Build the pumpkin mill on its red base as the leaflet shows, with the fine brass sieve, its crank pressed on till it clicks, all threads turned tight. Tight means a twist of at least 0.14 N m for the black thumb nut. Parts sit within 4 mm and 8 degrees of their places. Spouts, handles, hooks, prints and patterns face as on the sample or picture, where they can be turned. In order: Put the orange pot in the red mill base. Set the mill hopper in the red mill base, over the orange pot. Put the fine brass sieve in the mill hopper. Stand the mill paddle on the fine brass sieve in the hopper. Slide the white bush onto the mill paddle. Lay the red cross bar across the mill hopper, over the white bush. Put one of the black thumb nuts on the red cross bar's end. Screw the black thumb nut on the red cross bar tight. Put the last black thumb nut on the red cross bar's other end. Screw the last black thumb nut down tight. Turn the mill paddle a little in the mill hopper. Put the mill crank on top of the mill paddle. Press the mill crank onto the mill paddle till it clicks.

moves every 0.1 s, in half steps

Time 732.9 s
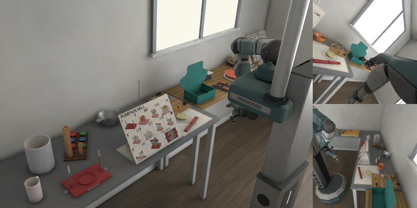C529 R613712605491588547491453588096t515488623i521606624m504606625e615616618

hold
R499494504497500500500
R497482514496500499500
R494466528490498499500
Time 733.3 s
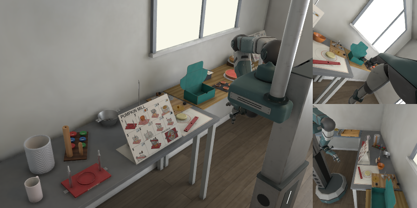C529 R613710607491589544491455589096t515488623i521606624m504606625e615612618

R493450541484498496500
R490434552480498494500
R487422561476498496500
R487416564475498494500
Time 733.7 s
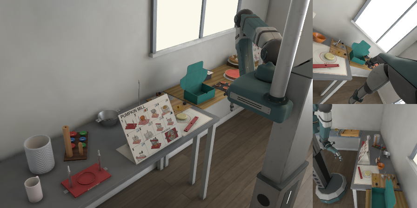C529 R610695618494595530488470595096t515488623i521606624m504606625e614581618

R487416566475498494500
R487416566475498494500
R487416566475498494500
R487422561475498494500
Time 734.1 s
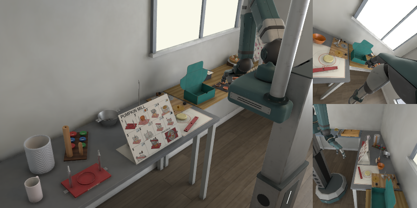C529 R608677632497599511486488598096t515488623i521606624m504606625e616543601

R490432552479498496500
R492446542484498496500
R494466528489498497500
R497482514
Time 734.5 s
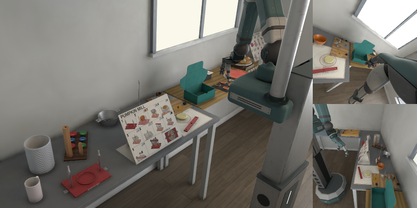C529 R606667639500600500484500599096t515488623i521606624m504606625e618530588

R499494504497500500500
hold
R500500500
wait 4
Re501502490
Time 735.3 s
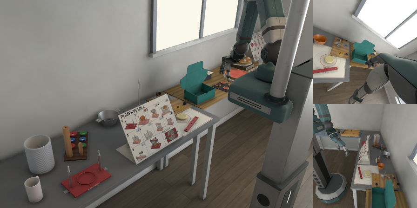C529 R606667640500600500484500599096t515488623i521606624m504606625e618530587

hold
R500498500e503504483
Re504504482
Re503506480
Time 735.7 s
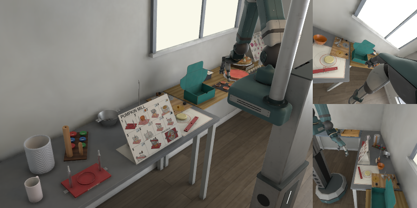C529 R606667640500600500484500599096t515488623i521606624m504606625e619531584

Re503506480
Re503508477
Re506510475
Re506510472
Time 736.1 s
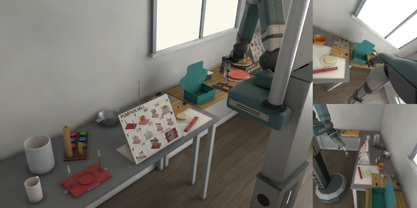C529 R606667640500600500484500599096t515488623i521606624m504606625e620532580

Re504512470
Re506514469
Re506516466
Re506518463
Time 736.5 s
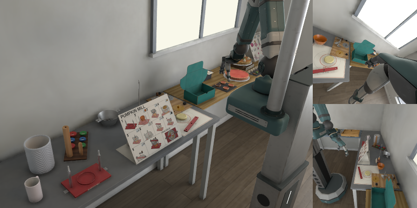C529 R606667640500600500484500599096t515488623i521606624m504606625e621535573

R500498500e507520462
Re507522462
Re506524460
Re507526459
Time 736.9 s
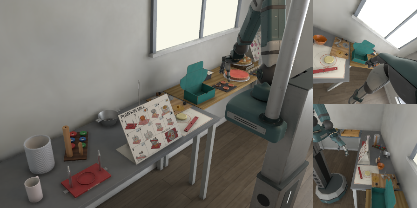C529 R606667640500600500484500599096t515488623i521606624m504606625e622540565

Re507528459
Re506530460
Re507530462
Re506532463
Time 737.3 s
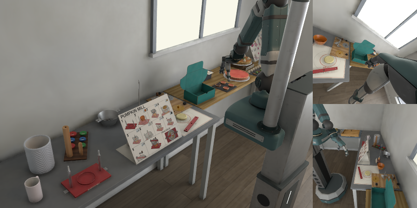C529 R606667640500600500484500599096t515488623i521606624m504606625e623547556

Re506534463
Re506534463
Re506536466
Re506536466
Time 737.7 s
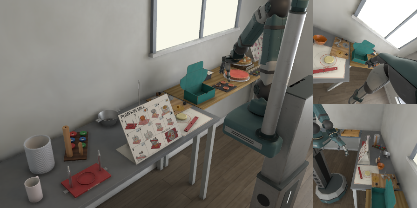C529 R606667640500600500484500599096t515488623i521606624m504606625e625554548

Re506538469
Re506538469
Re504538470
Re504540473
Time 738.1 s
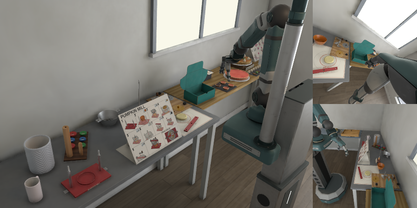C529 R606667640500600500484500599096t515488623i521606624m504606625e626562541

Re504540473
Re504542476
Re504540476
Re504540479
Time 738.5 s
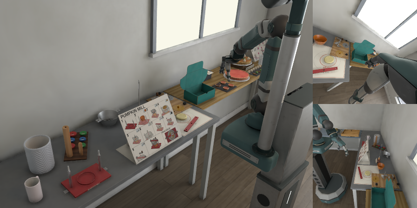C529 R606667640500600500484500599096t515488623i521606624m504606625e627571536

Re503540480
Re503540480
Re503542483
Re503542483
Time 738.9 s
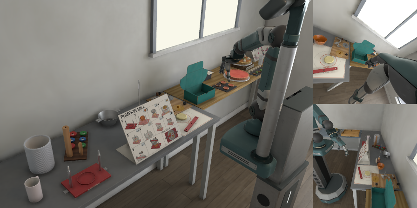C529 R606667640500600500484500599096t515488623i521606624m504606625e627580531

Re501542484
Re503542486
R500502500e501542487
Re501542487
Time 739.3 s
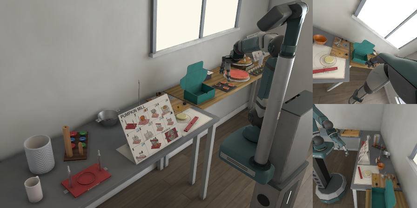C529 R606667640500600500484500599096t515488623i521606624m504606625e628589528

Re501540490
Re501534493
Re501530493
Re500526494
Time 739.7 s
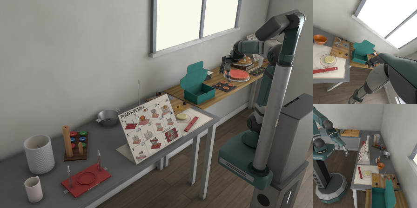C529 R606667640500600500484500599096t515488623i521606624m504606625e628597526

Re501524496
Re500522497
R500502500e500520497
Re500516497
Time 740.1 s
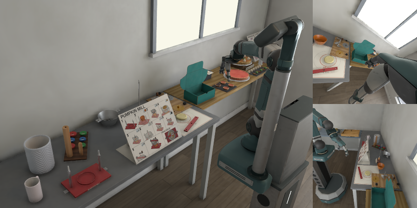C529 R606667640500600500484500599096t515488623i521606624m504606625e628602525

hold
Re500512500
hold
R500502500
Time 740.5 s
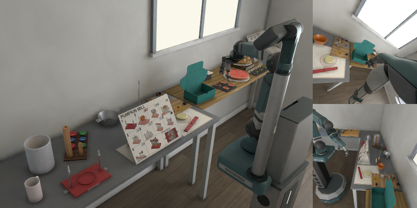C529 R606667640500600500484500599096t515488623i521606624m504606625e628604525

hold
hold
hold
B502500503
B509500511
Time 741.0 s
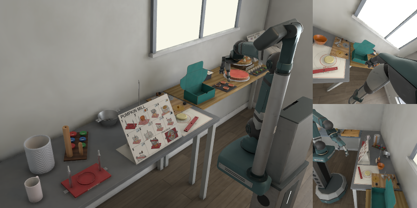C529 R606667640500600500484500599096t515488623i521606624m504606625e628604525

B519500524
B529501538
B538502551
B545503560
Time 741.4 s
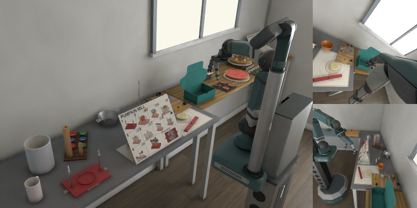C529 R586667644500600500474500596096t515488623i521606624m504606625e620604533

B551503567
R497502500 B555504571
B558504574
R497500499 B557504573
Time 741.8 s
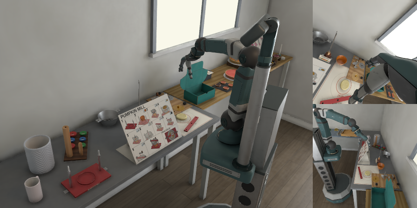C529 R544667646500600500453500589096t515488623i521606624m504606625e602604545

B555504571
B551503567
B545503558
B537502549
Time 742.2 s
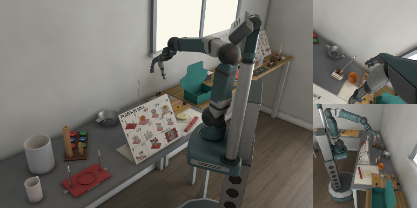C529 R504667641500600500436500577096t515488623i521606624m504606625e582604553

B529502537
R504498499 B519501523
R502500502 B509501510
hold
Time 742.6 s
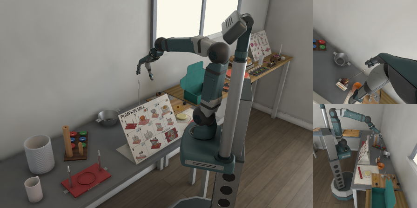C529 R489667636500600500431500572096t515488623i521606624m504606625e573604555

R504498499
hold
hold
hold
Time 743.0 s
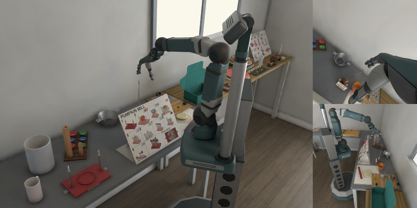C529 R490667636500600500431500572096t515488623i521606624m504606625e574604555

hold
B500500500
Ri501500500
Rm501500500
Ri502500500m502500500
hold
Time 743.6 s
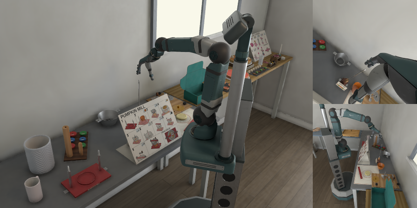C529 R490667636500600500431500572096t515488623i523605624m506606625e574604555

hold
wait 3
R501504514500502498500t500509501i501488501m500490500
R502510532498506498500t500511501i501485501m500488500
R502516555495510497500t500513501i500487500m500488500
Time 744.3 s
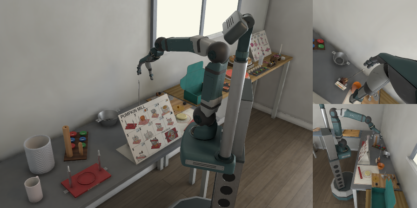C529 R490668639501600499432501574087t515495624i524595626m506599625e571604557

R505522574493514495500t500512500i500489500m500488500
R506526590493516493500t500512500i500488500m500488500
R508530598493514493500t500512500i500487500m500488500
R508532602493514493500t500512500i500488500m501488500
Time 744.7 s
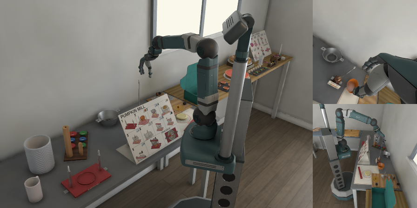C529 R491673657505600493441509580058t515509624i524581625m506584625e561604570

R508532602491514494500t500511500i500489500m501488500
R510536598491512494500t500510500i500495500m500488500
R509546594493512495500t500508500i500495500m500495500
R509560584493510497500t500503500i500498500m500496500
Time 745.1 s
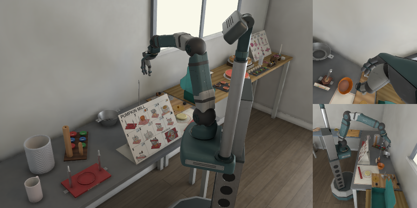C529 R492680675509599486448517584036t515520624i524571625m506572625e550609589

R507574570495508497500t500503500
R505586550497504496500t500505499i500497499m500495499
R504594534498502498500t500501500i500499500m500499500
R503598518500502500500
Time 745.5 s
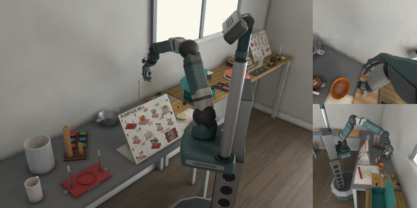C529 R493700689511598481453522586027t515525624i524568625m507568625e545616602

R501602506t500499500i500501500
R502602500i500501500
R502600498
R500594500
